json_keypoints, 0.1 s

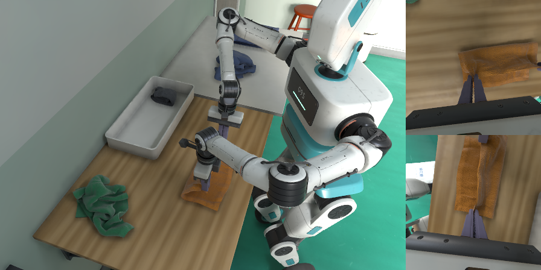R 366 -108 851, 8 14 -99, 88 -48 0, 3. L 467 84 855, -2 -5 -100, -48 -88 6, 6. Base. Camera 623 746 1788, -15 -70 -70, -98 18 3
{"right": {"points": [356.7, -124.7, 969.1, 355.9, -102.4, 850.7, 375.9, -113.4, 850.6]}, "left": {"points": [469.3, 89.9, 974.8, 460.4, 72.6, 855.7, 472.7, 95.2, 854.3]}, "base": [0.0, 0.0, 0.000]}

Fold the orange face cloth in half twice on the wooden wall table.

{"right": {"points": [335.0, -110.9, 949.8, 334.3, -90.6, 831.1, 352.2, -100.5, 831.1]}, "left": {"points": [446.8, 100.0, 954.7, 437.7, 83.6, 835.4, 450.8, 107.3, 834.2]}}
